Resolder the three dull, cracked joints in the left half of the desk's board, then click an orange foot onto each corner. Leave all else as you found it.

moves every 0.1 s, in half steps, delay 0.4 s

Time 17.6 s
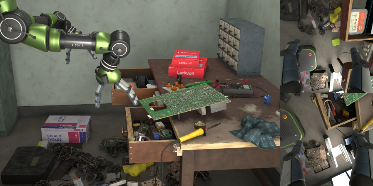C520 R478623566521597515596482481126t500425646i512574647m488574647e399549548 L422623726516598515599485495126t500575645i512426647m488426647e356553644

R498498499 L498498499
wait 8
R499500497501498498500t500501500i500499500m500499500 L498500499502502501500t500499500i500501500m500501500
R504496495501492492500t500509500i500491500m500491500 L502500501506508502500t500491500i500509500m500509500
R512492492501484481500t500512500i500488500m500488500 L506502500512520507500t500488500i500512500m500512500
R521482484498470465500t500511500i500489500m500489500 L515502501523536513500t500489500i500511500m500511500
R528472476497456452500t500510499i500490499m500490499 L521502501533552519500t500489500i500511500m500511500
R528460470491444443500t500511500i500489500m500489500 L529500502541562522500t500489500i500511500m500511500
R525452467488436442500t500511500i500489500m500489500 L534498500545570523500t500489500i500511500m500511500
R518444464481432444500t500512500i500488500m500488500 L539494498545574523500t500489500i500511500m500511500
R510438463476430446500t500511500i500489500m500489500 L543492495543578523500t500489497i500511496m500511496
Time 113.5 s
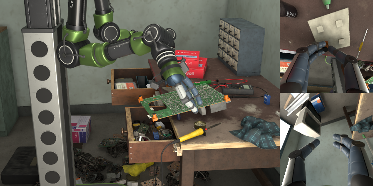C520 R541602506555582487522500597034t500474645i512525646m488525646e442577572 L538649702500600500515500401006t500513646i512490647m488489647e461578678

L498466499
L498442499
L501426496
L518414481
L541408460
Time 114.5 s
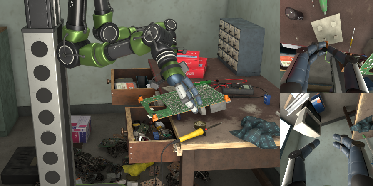C520 R541602506555582487522500597034t500474645i512525646m488525646e442577573 L540635699500600500515500401002t500510645i512491646m488491647e461578678

L603494391503536480500
L592512404503532482500
L577528420501524485500
L555536444
L538536463500508494500
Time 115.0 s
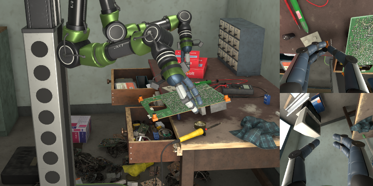C520 R541602506555582487522500597034t500474645i512525646m488525646e442577572 L560624681507600502502502400002t500510644i512491646m488491647e472577678

L519526479
hold
hold
hold
hold
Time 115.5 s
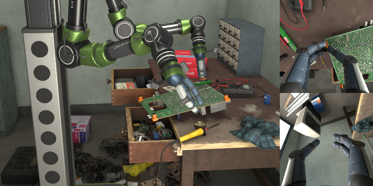C520 R541602506555582487522500597034t500474645i512525646m488525646e442577573 L575629666515599502487504401002t500510644i512491646m488491647e482574676

hold
hold
L499504502503498497500
L499508502508496497500
L500512500510494495500
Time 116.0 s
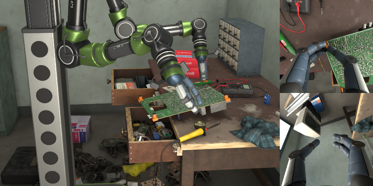C520 R541602506555582487522500597034t500474645i512525646m488525646e442577573 L576631665516599502486504401002t500510644i512491646m488491647e483574676

L500514500
L499512497505496498500
L498508495
L496506494
L497506497
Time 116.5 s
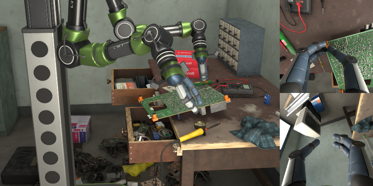C520 R541602506555582487522500597034t500474645i512525646m488525646e442577573 L576632665518598505488507401002t500510644i512491646m488491647e482574675

L498508499
L498508499
L498508499
hold
hold
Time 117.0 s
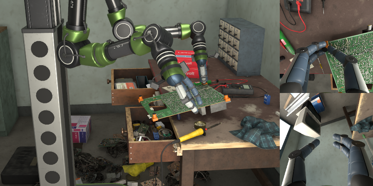C520 R541602506555582487522500597034t500474645i512525646m488525646e442577573 L576634664518598508490510401002t500510644i512491646m488491647e481574675

L496504500
L496502500
L496498500
L496498500
L496496500
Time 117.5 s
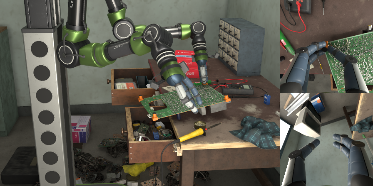C520 R541602506555582487522500597034t500474645i512525646m488525646e442577573 L576634664519598508490510401002t500510644i512491646m488491646e482574675

hold
hold
hold
hold
hold
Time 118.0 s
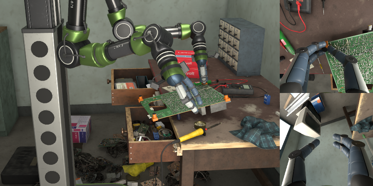C520 R541602506555582487522500597034t500474645i512525646m488525646e442577573 L576634664518598508489510401002t500510644i512491646m488491646e481574675

hold
hold
L498498499t500490495
Lt500494497i500505498m500505497
Lt500503499i500497499m500497499
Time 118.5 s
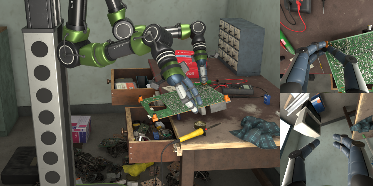C520 R541602506555582487522500597034t500474645i512525646m488525646e442577573 L576634664518598508490510401002t500510644i512491646m488491646e481574675

Lt500509501i500492500m500491500
Lt500510501i500491500m500491500
Li500492501m500491501
Lt500503501i500496501m500496501
Li500499500m500499500
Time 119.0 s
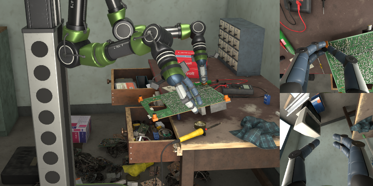C520 R541602506555582487522500597034t500474645i512525646m488525646e442577573 L576634664518598508490510401004t500511644i512490646m488490646e481574675

L498496499m500501500
L496486500i500501500
L494472500
L491458501
L489446500
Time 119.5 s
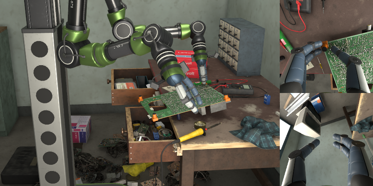C520 R541602506555582487522500597034t500474645i512525646m488525646e442577573 L576634664518598508489510401022t500520646i512481647m488480647e481574675

L481432506
L472420513501498498500t500504500i500496500m500496500
L448416536497492492500t500512500i500487500m500488500
L424420559492482486500t500519500i500481500m500481500
L402430578487472478500
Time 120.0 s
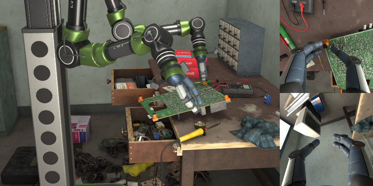C520 R541602506555582487522500597034t500474645i512525646m488525646e442577573 L575628664519598508490510401021t500520646i512482647m488481647e480575675

L392440588485466473500
L392448588483464470500
L399456580483464470500
L420464564488470476500
L441474548490478481500
